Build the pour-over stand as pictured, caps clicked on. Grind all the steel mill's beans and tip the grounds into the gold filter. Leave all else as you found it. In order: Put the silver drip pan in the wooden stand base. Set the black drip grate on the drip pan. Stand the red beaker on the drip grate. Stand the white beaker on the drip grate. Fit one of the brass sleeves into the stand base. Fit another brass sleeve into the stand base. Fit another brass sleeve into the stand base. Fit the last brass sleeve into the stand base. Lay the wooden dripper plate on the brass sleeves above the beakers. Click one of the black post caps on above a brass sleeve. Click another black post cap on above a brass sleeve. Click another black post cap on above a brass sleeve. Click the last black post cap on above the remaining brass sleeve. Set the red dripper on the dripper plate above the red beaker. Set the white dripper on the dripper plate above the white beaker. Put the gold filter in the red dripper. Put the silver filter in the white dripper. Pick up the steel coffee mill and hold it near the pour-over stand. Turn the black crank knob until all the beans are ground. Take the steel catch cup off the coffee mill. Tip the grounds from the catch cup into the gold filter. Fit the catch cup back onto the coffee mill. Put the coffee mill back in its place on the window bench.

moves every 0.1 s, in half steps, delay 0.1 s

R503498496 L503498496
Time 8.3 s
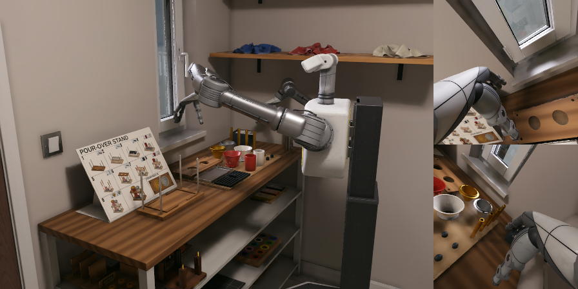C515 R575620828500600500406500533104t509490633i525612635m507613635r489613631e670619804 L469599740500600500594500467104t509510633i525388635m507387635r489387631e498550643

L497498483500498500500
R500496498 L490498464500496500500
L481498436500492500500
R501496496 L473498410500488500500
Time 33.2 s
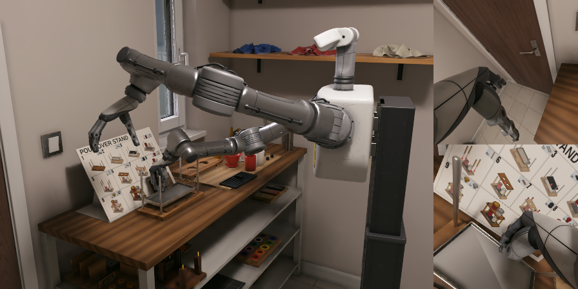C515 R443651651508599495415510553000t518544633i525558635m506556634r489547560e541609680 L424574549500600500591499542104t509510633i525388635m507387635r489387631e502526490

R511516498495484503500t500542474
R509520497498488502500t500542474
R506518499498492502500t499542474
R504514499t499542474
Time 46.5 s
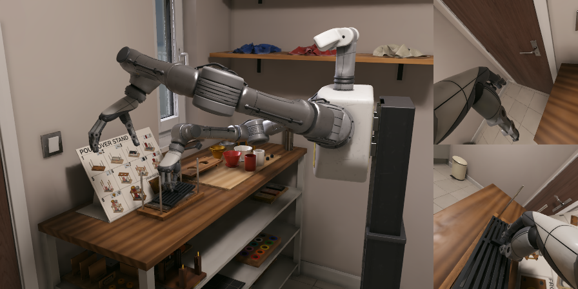C515 R454647644500600500447500415001t517543634i525561635m506560635r489546560e547603698 L424574549500600500591499542104t509510633i525388635m507387635r489387631e502526490

Rt499521491
Rt499521491
Rt499521491
Rt499521491i496486494m500494497
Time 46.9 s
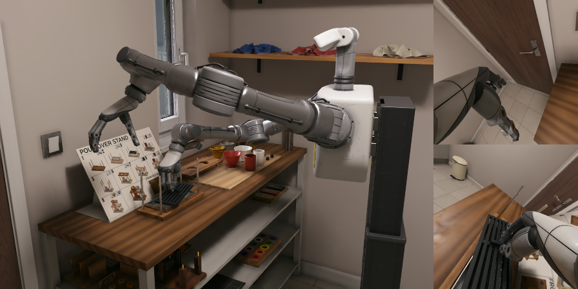C515 R454647644500600500447500415000t518544633i526561635m506556633r489546560e547603698 L424574549501600500591499542104t509510633i525388635m507387635r489387631e502526490

Rt499521491i496485494m500495497
Rt499520491
Rt499520492m500496498
Rt499520492
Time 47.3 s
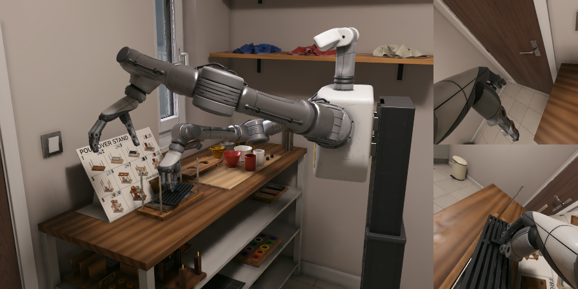C515 R454647644500600500447500415000t518544633i526561635m506556633r489546560e547603698 L424574549501600500591499542104t509510633i525388635m507387635r489387631e502526490

R504498503t499520492
Rt499520492i496484494m500495498
Rt499520491
R504496501t499520491i497483493
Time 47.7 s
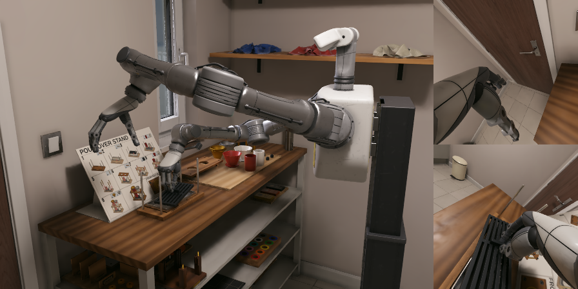C515 R454647645500600500447500415000t518544633i525562636m507556634r489546560e547604698 L424574549500600500591499542104t509510633i525388635m507387635r489387631e502526490

Rt499521492
R499498504498506500500t499521491
R494504511494520499500t499521491
R489508514490528498500t499521491
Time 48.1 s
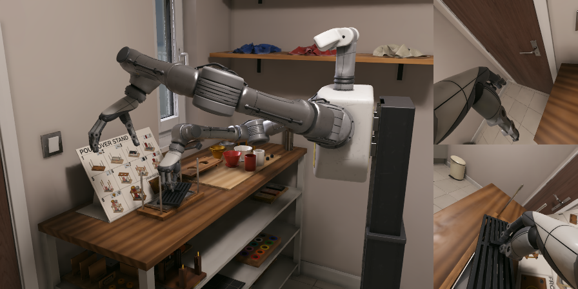C515 R453647645501600498442499419000t518544634i528560635m507556634r489546560e548604699 L424574549500600500591499542104t509510633i525388635m507387635r489387631e502526490

R489512514490530500500t499521491
R492516509492522501500t499521491
R499522504t499521491
R502518502t499521491
